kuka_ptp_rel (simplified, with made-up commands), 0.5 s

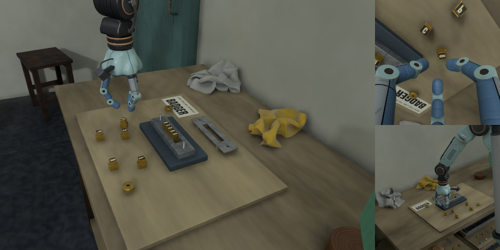R joints -34 29 110 -10 33 -71, 368 263 87, 2 0 -100, -39 92 0, 31, tips 0 -23 147, 20 12 147, -20 12 146. Torso joints 260. Base. Camera 298 -417 449, 29 79 -53, 95 -31 5

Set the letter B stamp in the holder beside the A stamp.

PTP_REL {A1 -0.99, A2 2.83, A3 0.23, A4 -1.36, A5 -2.91, A6 -5.09}
